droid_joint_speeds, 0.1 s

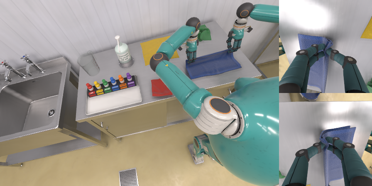R joints 83 48 -64 85 93 -98 -126, 484 -159 958, -15 1 -99, -99 0 15, 0, tips 0 -8 144, 12 8 146, -12 8 146. L joints 87 42 -66 82 -86 98 58, 484 110 959, -16 -1 -99, 99 0 -16, 1, tips 0 10 145, 12 -8 146, -12 -8 146. Torso joints 482. Base. Camera -108 434 1665, 53 6 -85, -18 -97 -18

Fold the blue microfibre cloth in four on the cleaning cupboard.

[0.02, -0.29, -0.07, -0.66, -0.01, -0.06, -0.38, 1.00, 0.000, 0.000, 0.000, 0.000, 0.000, 0.000, 0.000, 0.000, 0.000, 0.03, -0.28, -0.09, -0.67, -0.01, 0.05, -0.39, 1.00, 0.000, 0.000, 0.000, 0.000, 0.000, 0.000, 0.000, 0.000, 0.000, 0.000, 0.000, 0.000, 0.00]
